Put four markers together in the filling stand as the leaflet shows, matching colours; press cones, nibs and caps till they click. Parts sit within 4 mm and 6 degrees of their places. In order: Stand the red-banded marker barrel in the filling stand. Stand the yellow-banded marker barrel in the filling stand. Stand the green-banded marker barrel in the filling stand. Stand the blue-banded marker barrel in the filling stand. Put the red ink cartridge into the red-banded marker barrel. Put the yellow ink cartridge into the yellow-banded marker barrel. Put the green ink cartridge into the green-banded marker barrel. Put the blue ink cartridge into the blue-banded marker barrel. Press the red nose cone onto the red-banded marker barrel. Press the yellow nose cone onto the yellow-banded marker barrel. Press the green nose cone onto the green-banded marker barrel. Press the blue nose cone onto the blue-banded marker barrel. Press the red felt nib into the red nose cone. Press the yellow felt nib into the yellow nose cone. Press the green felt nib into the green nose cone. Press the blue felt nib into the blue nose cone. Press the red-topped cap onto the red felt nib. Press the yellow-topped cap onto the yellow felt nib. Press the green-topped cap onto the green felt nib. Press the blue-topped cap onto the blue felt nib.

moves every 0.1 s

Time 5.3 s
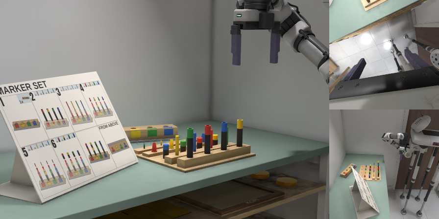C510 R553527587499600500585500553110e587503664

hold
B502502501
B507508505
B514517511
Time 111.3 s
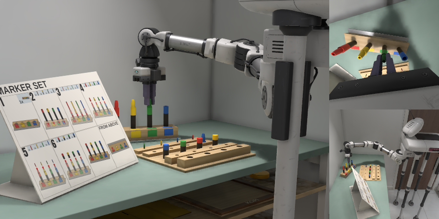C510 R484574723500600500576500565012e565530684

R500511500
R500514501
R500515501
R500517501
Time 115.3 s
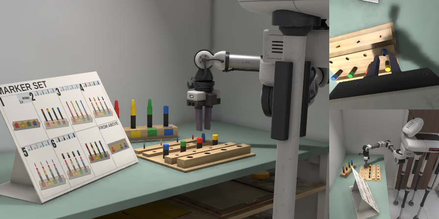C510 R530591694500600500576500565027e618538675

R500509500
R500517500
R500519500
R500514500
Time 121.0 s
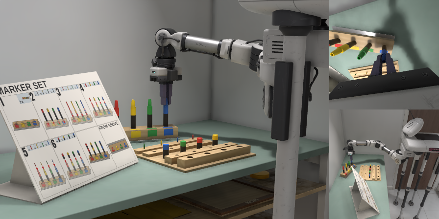C510 R499575728500600500576500565012e577531685

R501501500499500500515
hold
hold
hold
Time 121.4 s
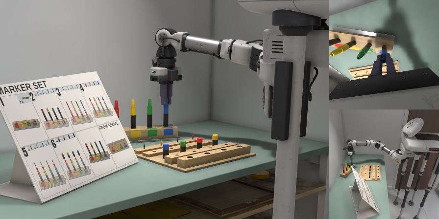C510 R499575728500600500576501565019e577531685

hold
hold
R500499500
hold
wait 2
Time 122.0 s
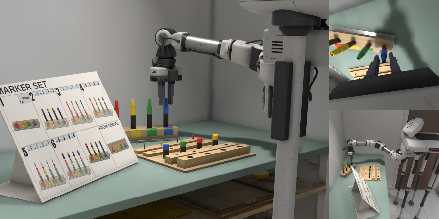C510 R499575728500600499576501565027e577531685

R500489500
R500479500
R503475496
R508479492500500500491
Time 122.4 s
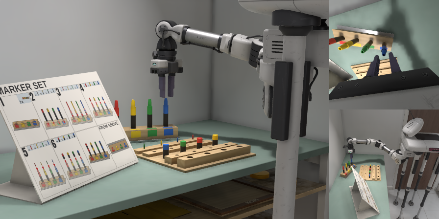C510 R499568727500600499576501565027e577528684

R518491482
R526504472
R531517467500500500500
R531526467
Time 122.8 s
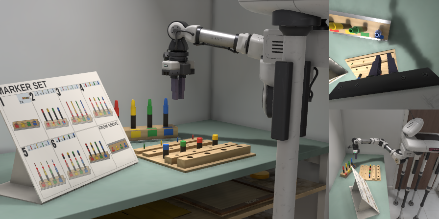C510 R511570715500600500576500565018e591527682

R529534469
R526539472
R519540479
R512538487
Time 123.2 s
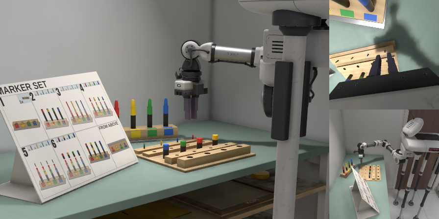C510 R520586705500600500576500565018e606535680

R505530493500500500500
R501520498
R500510499
R500505500
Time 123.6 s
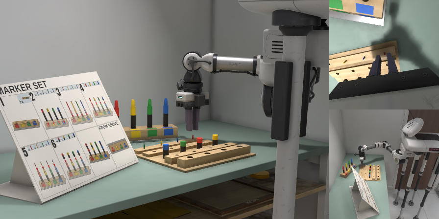C510 R521593704500600500576500565018e608539680

hold
hold
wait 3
R500507501
R500513501
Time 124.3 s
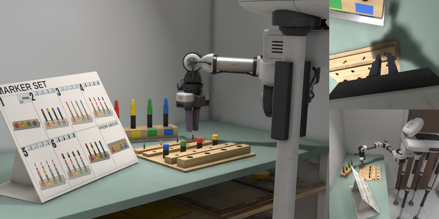C510 R521595704500600500576500565018e608540680

R500513500
R500509500
R500506500
R500504500500500500482
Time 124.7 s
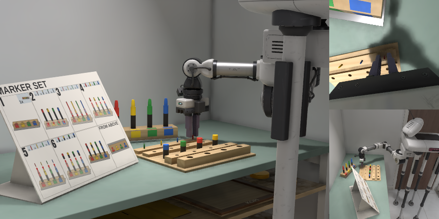C510 R521599704500600500576500565018e608542680

R500502500
R500501500
R500501500
hold
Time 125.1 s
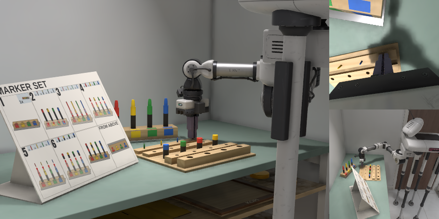C510 R521600704500600500576500565003e608542680

hold
hold
hold
R500491500
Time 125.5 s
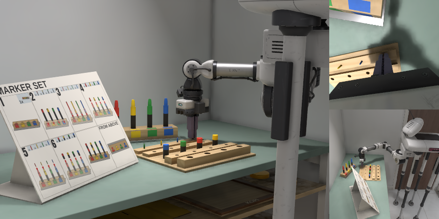C510 R521600704500600500576500565003e608542680

R499479500
R491468502
R482464503
R471464505
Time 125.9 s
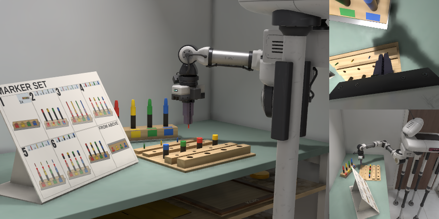C510 R517588705500600500576500565003e604536681

R464466506
R459468506
R457471506
R455473507
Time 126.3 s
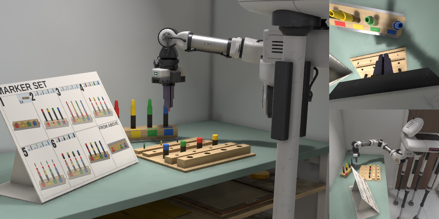C510 R498573708500600499576500565003e587529684

R454475508
R454477507500500500500
R453479507
R452481507
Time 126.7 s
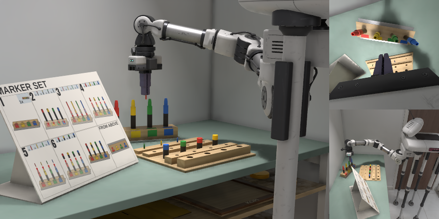C510 R478563711500600499576501565003e565525683

R451483507
R452487508
R456492508
R468502505
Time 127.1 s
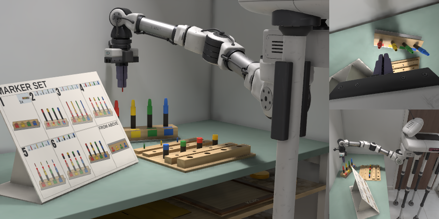C510 R459557714500600499576501565003e539523675

R480510503
R491514503
R498513502
R500510500
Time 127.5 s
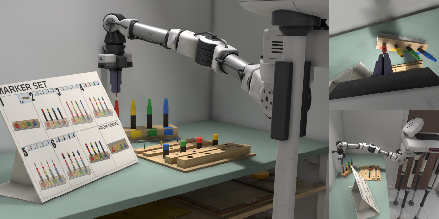C510 R456562714500600500576500565003e533525673

R500505500
R500502500
hold
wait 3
R500501500
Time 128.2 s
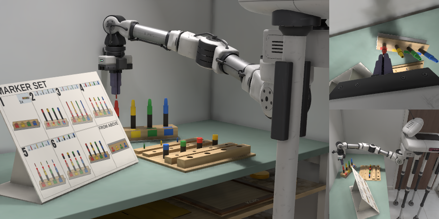C510 R456563714500600500576501565003e534526674

R500503501
R500504501
R500505500
R500506500
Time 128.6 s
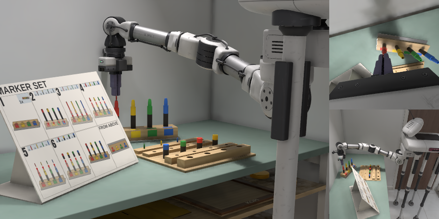C510 R456565714500600500576501565003e534527674

R500506500
R500506500
R500506500
R500506500
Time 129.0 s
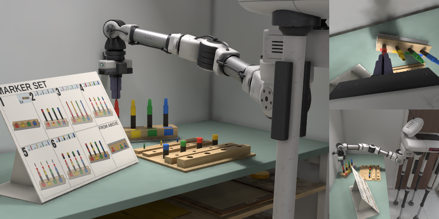C510 R456567714500600500576500565003e535528675

R500505500
R500507500
R500509500
R499511500
